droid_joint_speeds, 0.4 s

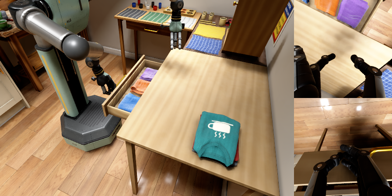R joints 86 19 -129 128 -65 -49 107, 376 -114 726, 39 1 -92, 0 100 1, 0, tips 0 -8 144, 23 2 146, 0 7 147, -23 1 145. L joints 113 33 -126 76 -60 28 65, 662 254 941, 10 -18 -98, -32 92 -20, 40, tips 0 30 145, 23 -101 131, 0 -28 147, -23 -102 129. Torso joints 686. Base. Camera 905 -811 1508, -27 66 -70, 92 38 1

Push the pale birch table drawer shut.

[-0.07, 0.12, 0.12, -0.10, 0.01, -0.08, -0.23, 1.00, 0.000, 0.000, 0.000, 0.000, 0.000, 0.000, 0.000, 0.000, 0.000, 0.000, 0.000, 0.000, 0.00, 0.00, 0.00, 0.00, 0.00, 0.00, 0.00, 0.68, 0.000, 0.000, 0.000, 0.000, 0.000, 0.000, 0.000, 0.000, 0.000, 0.000, 0.000, 0.000, -0.002, 0.000, 0.000, 0.000]
